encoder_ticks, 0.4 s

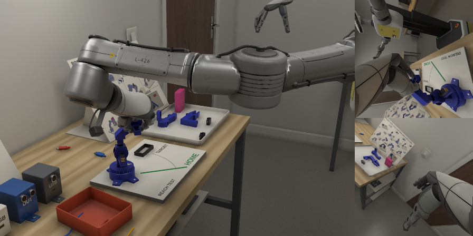R joints 61 106 -46 115 -77 59 -165, 498 -360 302, 0 0 -100, 96 29 0, 104, tips 9 -10 133, 25 112 135, 6 113 135, -11 113 131. L joints 54 80 -46 60 143 -104 -147, 585 524 163, 43 -50 -75, 71 70 -6, 3, tips 16 -37 134, 17 -64 135, 7 -48 68, -11 -47 60. Torso joints 705. Camera 52 1268 545, 45 -81 -36, -87 -48 0
2744,3255,1526,3358,1167,2724,167,104,9,-10,133,25,112,135,6,113,135,-11,113,131,2658,2953,1528,2733,3681,869,371,3,16,-37,134,17,-64,135,7,-48,68,-11,-47,60,705

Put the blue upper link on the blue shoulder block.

2744,3256,1526,3359,1167,2724,166,104,9,-10,133,25,112,135,7,113,135,-11,113,131,2675,2940,1516,2724,3654,852,399,0,18,-72,117,26,-23,111,7,-48,68,-11,-46,60,705
